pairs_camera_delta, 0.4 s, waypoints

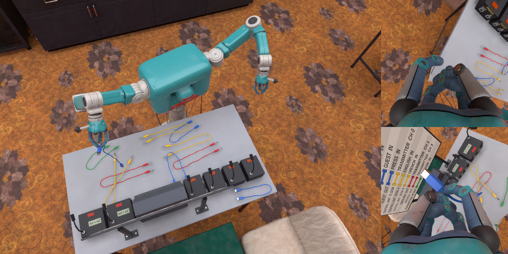R -410 84 1190, 1 92 38, -4 -38 92, 0, tips 0 16 97, 8 0 122, 0 -16 74, -6 0 120. L 443 -221 1667, 4 79 61, 10 61 -79, 0, tips 0 -16 98, 12 0 123, 0 16 74, -12 0 123. Base. Camera 1659, 1 -47 -88

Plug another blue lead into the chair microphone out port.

R: position x=-1 y=+1 z=+2 rotation rx=+0.2 ry=+0.1 rz=+0.1 grip=+1 thumb thumb_x=+0 thumb_y=+7 thumb_z=-13 index index_x=-14 index_y=+0 index_z=-8 middle middle_x=+0 middle_y=-1 middle_z=+5 ring ring_x=+13 ring_y=+0 ring_z=-9 | L: position x=+0 y=+0 z=+0 grip=+1 thumb thumb_x=+0 thumb_y=-8 thumb_z=-14 index index_x=+0 index_y=+0 index_z=+0 middle middle_x=+0 middle_y=+1 middle_z=+4 ring ring_x=+0 ring_y=+0 ring_z=+0 | base forward=+0 left=+0 turn_left=+0.0
